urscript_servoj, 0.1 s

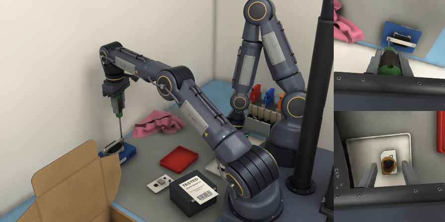R joints -14 33 -5 145 -12 0 119, 265 -94 48, 4 31 -95, 99 -12 0, 50. L joints -26 71 -32 25 10 92 19, 656 38 218, 1 0 -100, -10 100 -1, 31. Torso joints 578. Base. Camera -202 952 939, 49 -70 -52, -83 -55 -5
servoj([-0.2423, 0.5833, -0.0860, 2.5269, -0.2152, -0.0024, 2.0706]) # right
rq_move(139) # right
servoj([-0.4475, 1.2362, -0.5502, 0.4293, 0.1785, 1.6014, 0.3247]) # left
rq_move(182) # left
set_torso([0.578])
set_base([0.000, 0.000, 0.0000])

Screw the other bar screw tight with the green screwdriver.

servoj([-0.4434, 1.2254, -0.4957, 0.4456, 0.1156, 1.5861, -0.1337]) # left
rq_move(255) # left
set_base([0.000, 0.000, 0.0002])
